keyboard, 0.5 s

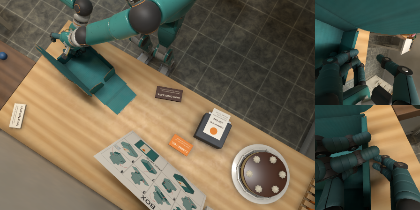R -399 1078 493, -40 80 -44, -72 2 69, 24, tips 0 -21 145, 12 20 146, -12 19 146. L -431 1000 489, -68 71 21, -64 -71 29, 41, tips 0 30 145, 12 -29 147, -12 -28 147. Base. Camera 1105, -1 98 21, 100 1 0

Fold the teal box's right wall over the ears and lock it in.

R> d10 r21 w12 k1 q1 l2 L> z23 middle 0 -1 0
